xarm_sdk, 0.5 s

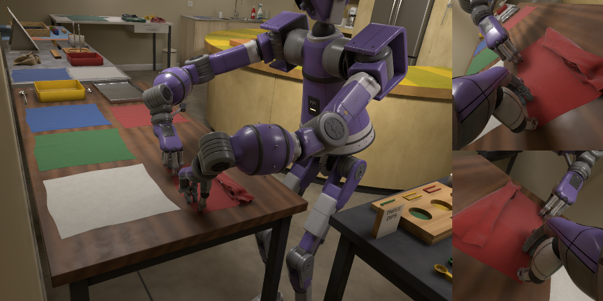R 547 -74 895, 0 0 -100, 15 99 0, 32, tips 15 23 124, 24 70 125, 6 70 125, -10 40 66. L 582 121 895, 0 -1 -100, 8 100 0, 32, tips 15 -23 124, 24 -70 125, 6 -70 125, -10 -40 66. Base. Camera 1011 788 1409, -55 -72 -41, -81 58 8
right.set_servo_cartesian([547.0, -73.5, 894.6, 180.0, 0.0, 171.7])
right.set_gripper_position(284)
right.move_thumb(14.9, 22.9, 124.2)
right.move_index(23.7, 70.1, 125.3)
right.move_middle(6.2, 69.9, 124.9)
right.move_ring(-9.8, 40.0, 66.1)
left.set_servo_cartesian([581.6, 121.4, 894.8, -179.7, 0.2, 175.6])
left.set_gripper_position(279)
left.move_thumb(14.7, -23.5, 124.3)
left.move_index(24.0, -70.0, 125.4)
left.move_middle(6.4, -70.0, 125.4)
left.move_ring(-9.9, -40.2, 66.0)
base.move(0.0, 0.0, 0.0)

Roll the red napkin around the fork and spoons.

right.set_servo_cartesian([547.0, -72.4, 890.7, 180.1, -0.1, 171.7])
right.set_gripper_position(201)
right.move_thumb(14.8, 27.6, 124.2)
right.move_index(23.6, 64.9, 125.3)
right.move_middle(6.2, 65.7, 125.1)
right.move_ring(-9.8, 40.3, 65.8)
left.set_servo_cartesian([582.1, 121.4, 890.6, -180.0, 0.0, 175.6])
left.set_gripper_position(209)
left.move_thumb(15.1, -27.2, 124.1)
left.move_index(23.4, -66.1, 125.1)
left.move_middle(6.4, -65.0, 125.0)
left.move_ring(-9.9, -40.4, 65.2)
base.move(0.1, 0.0, 0.0)
